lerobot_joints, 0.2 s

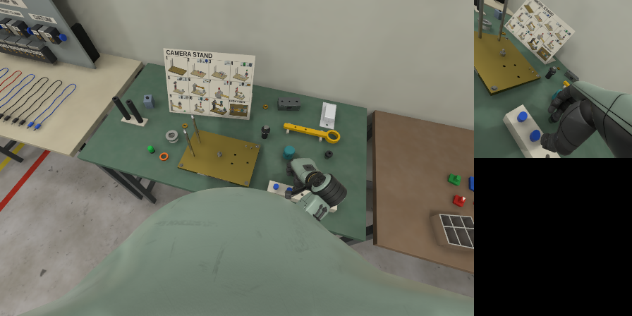R joints 52 -4 118 29 -88 -46, 417 -245 102, 2 0 -100, 100 -1 2, 46, tips 19 24 149, 31 89 150, 8 88 150, -13 49 79. Torso joints 780. Base. Camera 96 -4 882, 49 -3 -87, -6 -100 0
{"j1.pos": 51.6, "j2.pos": -3.9, "j3.pos": 117.8, "j4.pos": 28.8, "j5.pos": -88.0, "j6.pos": -45.5, "grip.pos": 40, "thumb_x.pos": 19.3, "thumb_y.pos": 23.7, "thumb_z.pos": 148.7, "index_x.pos": 30.8, "index_y.pos": 88.6, "index_z.pos": 150.1, "middle_x.pos": 7.7, "middle_y.pos": 88.4, "middle_z.pos": 150.0, "ring_x.pos": -13.4, "ring_y.pos": 48.5, "ring_z.pos": 79.4, "t1.pos": 780.0, "forward.pos": 0.0, "left.pos": 0.0, "turn_left.pos": 0.0}

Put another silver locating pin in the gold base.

{"j1.pos": 58.9, "j2.pos": -0.6, "j3.pos": 115.2, "j4.pos": 31.1, "j5.pos": -92.2, "j6.pos": -51.0, "grip.pos": 40, "thumb_x.pos": 19.4, "thumb_y.pos": 23.4, "thumb_z.pos": 148.7, "index_x.pos": 30.8, "index_y.pos": 88.6, "index_z.pos": 150.1, "middle_x.pos": 7.7, "middle_y.pos": 88.5, "middle_z.pos": 149.9, "ring_x.pos": -13.5, "ring_y.pos": 48.5, "ring_z.pos": 79.5, "t1.pos": 780.0, "forward.pos": 0.0, "left.pos": 0.0, "turn_left.pos": 0.0}
